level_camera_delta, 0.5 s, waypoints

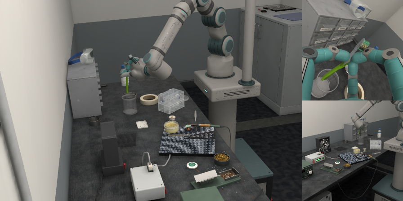R -173 590 1790, -67 21 71, 71 -10 70, 7, tips 0 -17 161, 8 5 160, -12 7 161. Camera 849, -2 40 92, 100 6 0

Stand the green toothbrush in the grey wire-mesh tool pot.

R496504510501501499493t500504498i498498498m500497499
